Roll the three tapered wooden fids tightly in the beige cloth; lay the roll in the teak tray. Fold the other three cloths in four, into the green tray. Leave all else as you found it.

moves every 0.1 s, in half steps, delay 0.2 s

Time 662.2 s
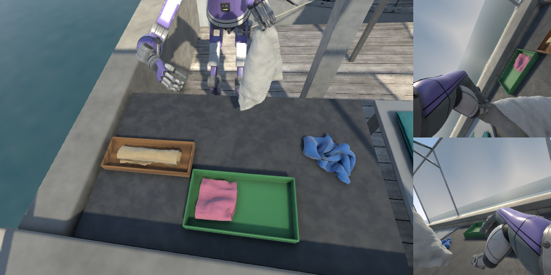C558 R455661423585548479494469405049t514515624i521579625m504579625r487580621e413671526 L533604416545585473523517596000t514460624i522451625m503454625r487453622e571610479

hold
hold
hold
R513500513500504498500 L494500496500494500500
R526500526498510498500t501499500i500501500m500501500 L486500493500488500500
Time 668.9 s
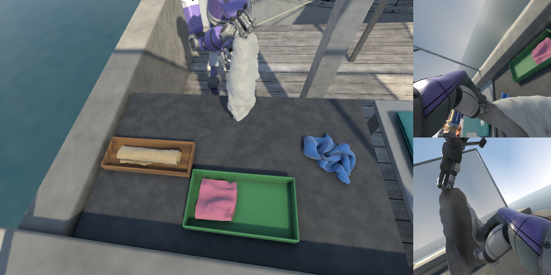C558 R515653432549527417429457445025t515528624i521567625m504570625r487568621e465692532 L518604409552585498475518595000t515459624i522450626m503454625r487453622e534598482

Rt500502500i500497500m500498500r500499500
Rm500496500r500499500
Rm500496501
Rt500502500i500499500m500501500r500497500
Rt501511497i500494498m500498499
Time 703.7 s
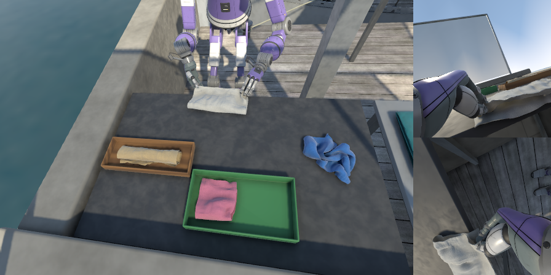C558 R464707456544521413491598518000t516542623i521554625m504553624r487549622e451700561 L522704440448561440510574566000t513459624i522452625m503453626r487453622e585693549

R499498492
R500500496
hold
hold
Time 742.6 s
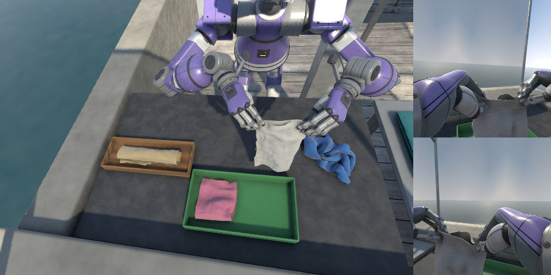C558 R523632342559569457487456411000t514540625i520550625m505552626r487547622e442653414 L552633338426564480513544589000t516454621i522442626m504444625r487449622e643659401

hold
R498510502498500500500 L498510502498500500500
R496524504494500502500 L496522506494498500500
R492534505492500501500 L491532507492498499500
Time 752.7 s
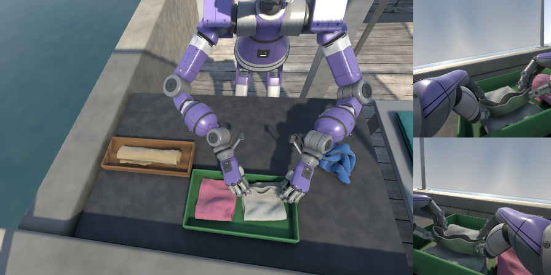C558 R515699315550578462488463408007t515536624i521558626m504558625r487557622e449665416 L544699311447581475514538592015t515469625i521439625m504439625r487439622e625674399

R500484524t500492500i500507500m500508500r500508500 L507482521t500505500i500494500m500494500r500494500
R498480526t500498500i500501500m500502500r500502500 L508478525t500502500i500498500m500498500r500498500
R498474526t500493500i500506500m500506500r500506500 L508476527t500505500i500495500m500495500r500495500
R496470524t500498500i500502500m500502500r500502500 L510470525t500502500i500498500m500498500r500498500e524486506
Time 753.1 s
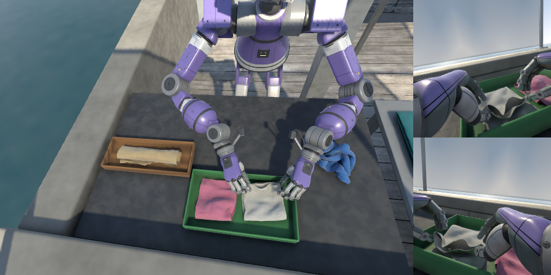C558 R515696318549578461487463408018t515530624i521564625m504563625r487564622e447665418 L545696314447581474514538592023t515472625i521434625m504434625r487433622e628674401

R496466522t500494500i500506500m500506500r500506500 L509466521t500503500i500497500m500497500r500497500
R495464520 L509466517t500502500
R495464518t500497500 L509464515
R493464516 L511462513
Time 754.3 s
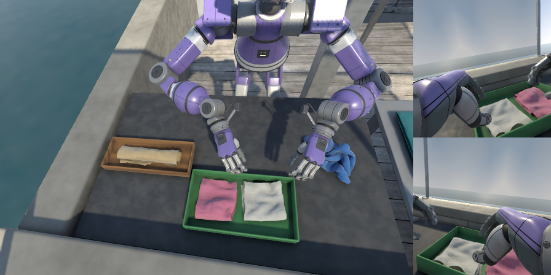C558 R511674330550578461487463408034t515522624i521571625m504572625r487572622e436655423 L552674324447581474514538592034t515477624i521429625m504429625r487428622e639665402

L504492500
L502498500
hold
R500500500
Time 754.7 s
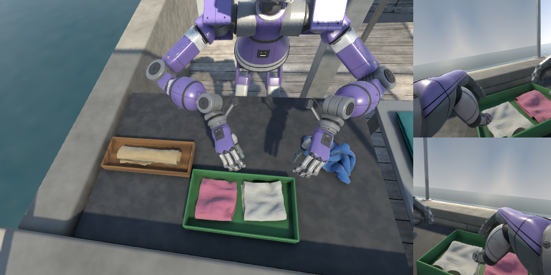C558 R510669330550578461487463408034t515522624i521571625m504572625r487572622e435652423 L554669324447581475514538592034t515477624i521429625m504429625r487428622e641663402

B499500500
B495498500
B486494500
B475489500
B465485499
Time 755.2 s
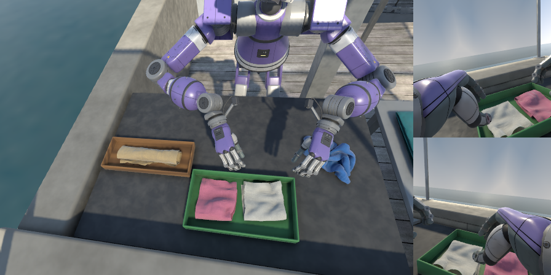C558 R510670331550578462488463408034t515522624i521571625m504572625r487572622e434652424 L554670325447581475514538592034t515477624i521429625m504429625r487428622e641663403

B456481499
B449478499
B444476499
B440474499
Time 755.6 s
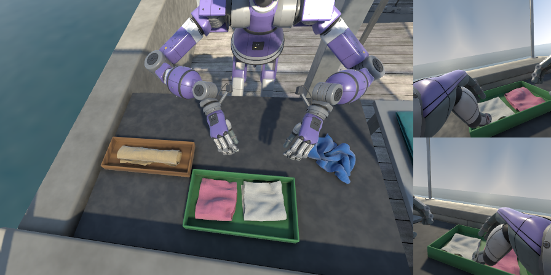C558 R506670345549578462487463408034t515522624i521571625m504572625r487572622e430652439 L550670339447581475514538592034t515477624i521429625m504429625r487428622e637663417

B438473499
B438473499
B439474499
B443475500
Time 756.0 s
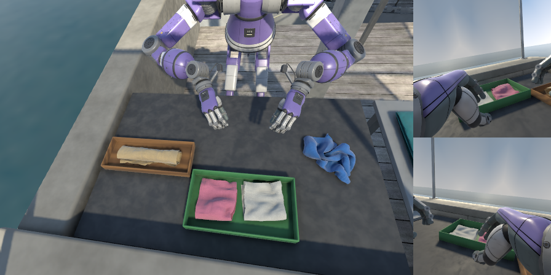C558 R497669376549578461487463408034t515522624i521571625m504572625r487572622e423652465 L541669370447581475514538591034t515477624i521429625m504429625r487428622e629663443

B449478500
B455481499
B464485499
B473488499
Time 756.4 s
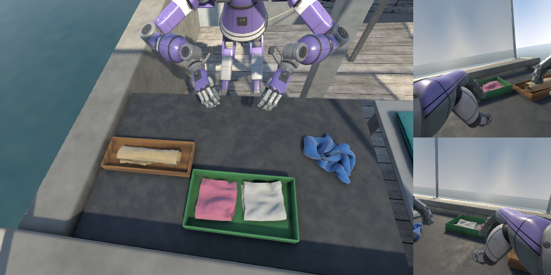C558 R490669401549578461487462408034t515522624i521571625m504572625r487572622e416652492 L534669395447581475514538591034t515477624i521429625m504429625r487428622e622663469

B482492500
B492497500
hold
hold
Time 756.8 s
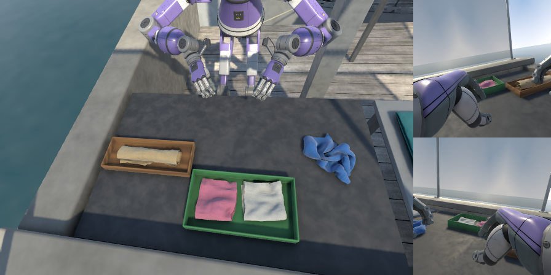C558 R486669413549578461487462408034t515522624i521571625m504572625r487572622e412652505 L530669406447581475515538591034t515477624i521429625m504429625r487428622e618663482

hold
hold
hold
hold
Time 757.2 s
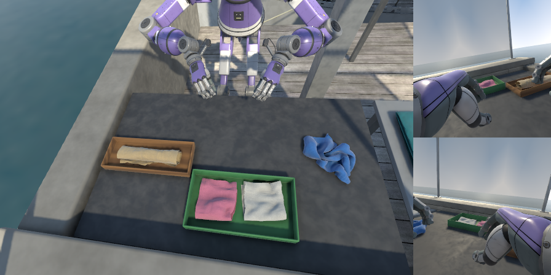C558 R487670412549578461487463408034t515522624i521571625m504572625r487572622e412652506 L531670406447581475515538591034t515477624i521429625m504429625r487428622e618663483

hold
L510500495500494496500t500501500
L523500490502488494500i500499500m500499500r500499500
L535500484505482492500
L542502479505478488500t500502500i500498500m500498500r500498500
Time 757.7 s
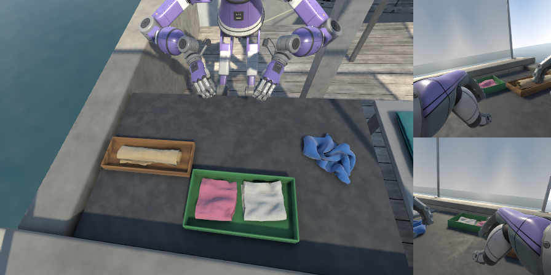C558 R487670412549578461487463408034t515522624i521571625m504572625r487572622e412652506 L532670405448582474513537592034t515477624i521429625m504429625r487428622e618663483

L542504477505476488500
L542508477505476488500
L542510477507476488500
L542510475507476488500t500501500i500499500m500499500r500499500
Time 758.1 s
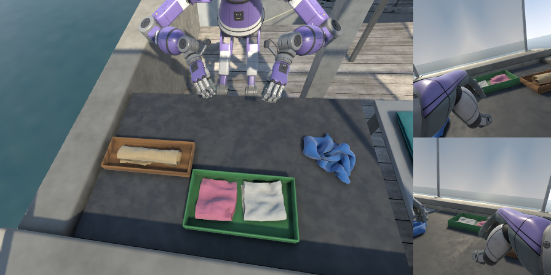C558 R487669412549578461487463408034t515522624i521571625m504572625r487572622e412652506 L540670401459586470502534594037t515479624i521427625m504427625r487426622e618662482

L542512475507476486500
L540514475509478489500t500501500i500499500m500499500
L538514475509476489500
L538514475509476489500t500501500i500499500m500499500r500499500e487492483
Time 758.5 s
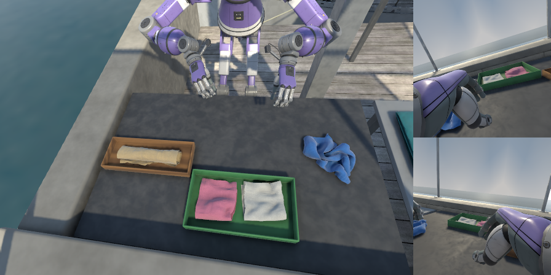C558 R487670412549578461487463408034t515522624i521571625m504572625r487572622e412652506 L550673396472590468488530595039t515480624i521426625m504426625r487425622e616661480

L538516475509478491500
L538518473509476491500t500501500
L538520473509476491500
L536520470509476491500t501501500i500499500m500499500r500499500
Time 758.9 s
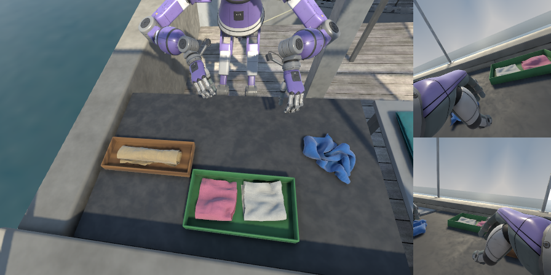C558 R487669412549578461487463408034t515522624i521571625m504572625r487572622e412652506 L559676390484594471474525593041t514481624i521425625m504425625r487425622e613660476

L536522472509478491500
L534526472511478491500t500501500
L536530468511476491500t500501500
L532534468511476493500
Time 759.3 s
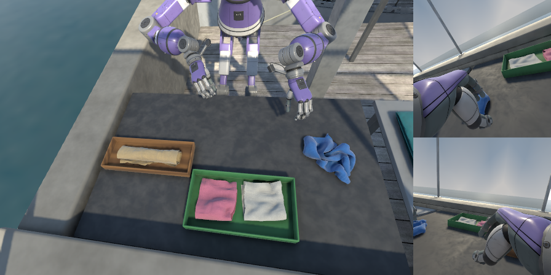C558 R487670412549578461487463408034t515522624i521571625m504572625r487572622e412652506 L567681384495597475459521589042t515482624i521424625m504424625r487424622e609660472

L532536470511476493500
L530536472511478493500
L524528478508484495500
L515520485506488496500
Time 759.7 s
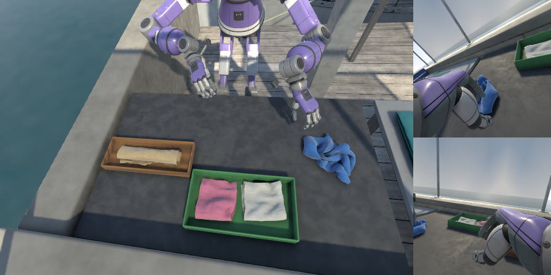C558 R487670412549578461487463408034t515522624i521571625m504572625r487572622e412652506 L574688378504599484445516582043t515482624i521424625m504424625r487424622e601659468

L507510492
hold
hold
hold
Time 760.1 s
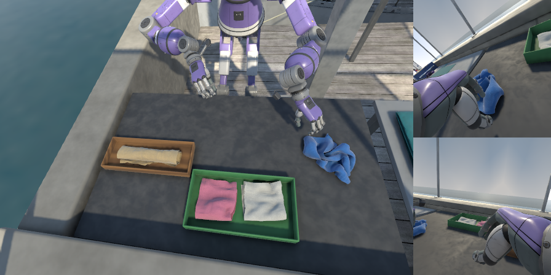C558 R487670412549578461487463408034t515522624i521571625m504572625r487572622e412652506 L578693374508599490438513577043t515482624i521424625m504424625r487424622e596658465

L502500500
L504502496500498500500
L506504494502496500500
L506504494502496502500
L507506492502496502500
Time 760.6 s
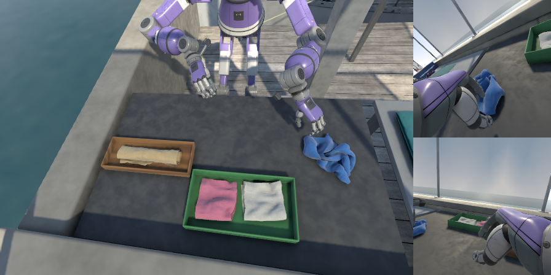C558 R487669412549578461487463408034t515522624i521571625m504572625r487572622e412652506 L579693374508599489437514577043t515482624i521424625m504424625r487424622e596658465

L509506493502496502500
L509506493502496500500
L508506495502496500500
L506506494500496502500
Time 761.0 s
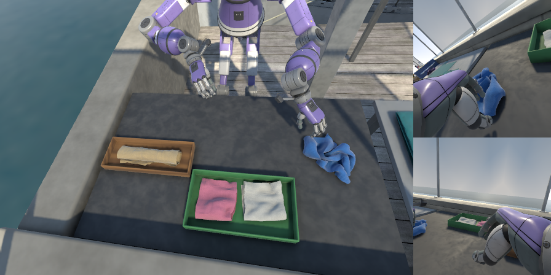C558 R487670412549578461487463408034t515522624i521571625m504572625r487572622e412652506 L580694373507599491435512575043t515482624i521424625m504424625r487424622e594657463

L507506492500496502500
L507508492
L504508494502496500500
L506508494
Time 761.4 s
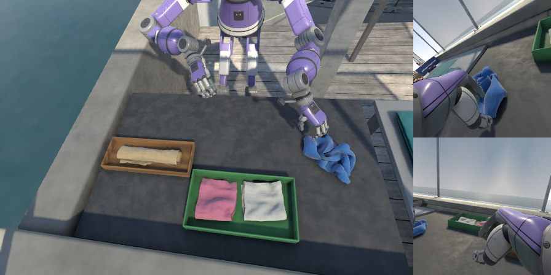C558 R487670412549578461487463408034t515522624i521571625m504572625r487572622e412652506 L582696371507599492433510573043t515482624i521424625m504424625r487424622e593657463

L506508494500496502500
L506510496
L504510496
L502512496502500500500
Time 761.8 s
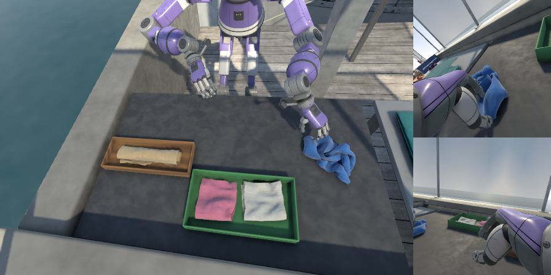C558 R487670412549578461487463408034t515522624i521571625m504572625r487572622e412652506 L583697370506600493431509572043t515482624i521424625m504424625r487424622e591656462

L502510496
L502510498500498500500
L504510498
L502512498
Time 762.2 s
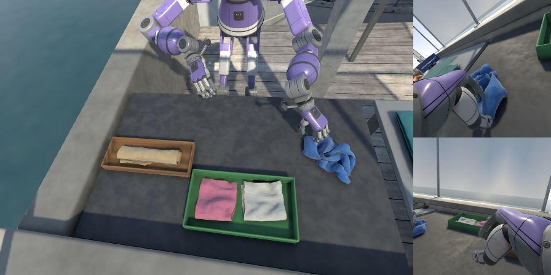C558 R487670412549578461487463408034t515522624i521571625m504572625r487572622e412652506 L584699369506600494431508572043t515482624i521424625m504424625r487424622e590656461

L502512498
L502512498
L502512498
L500512500
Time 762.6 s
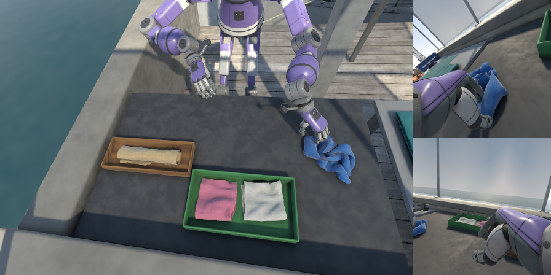C558 R487670412549578461487463408034t515522624i521571625m504572625r487572622e412652506 L584702369506600494430509571043t515482624i521424625m504424625r487424622e589657461

L500512500
L500510498
L500510498
L500512500
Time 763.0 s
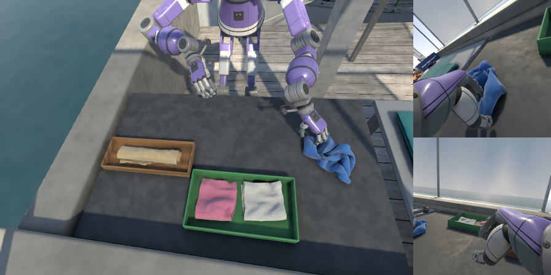C558 R487670412549578461487463408034t515522624i521571625m504572625r487572622e412652506 L584705369506600494430509571043t515482624i521424625m504424625r487424622e588657462

L502512500
L502512500
L500510500
L500508500
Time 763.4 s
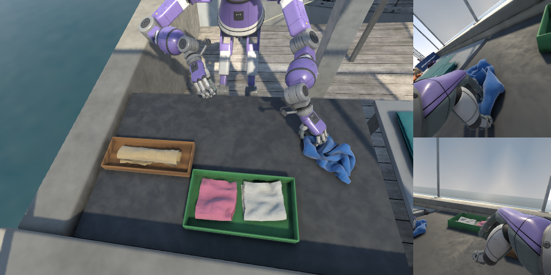C558 R487670412549578461487463408034t515522624i521571625m504572625r487572622e412652506 L585707368506600494430509571043t515482624i521424625m504424625r487424622e588658462

L500500500
hold
Lt500501500
hold
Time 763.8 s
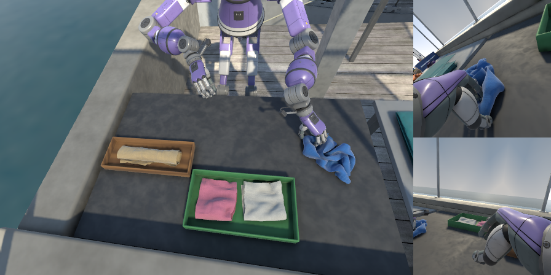C558 R487669412549578461487463408034t515522624i521571625m504572625r487572622e412652506 L584707369506600494430509571043t515482624i521424625m504424625r487424622e587658462

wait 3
L500502498
L500504498t500499500r500503500
Lt501491499i500504500m500502500r500506500
Lt502482497i500509499m500505499
Lt502477495i499512498m501507498
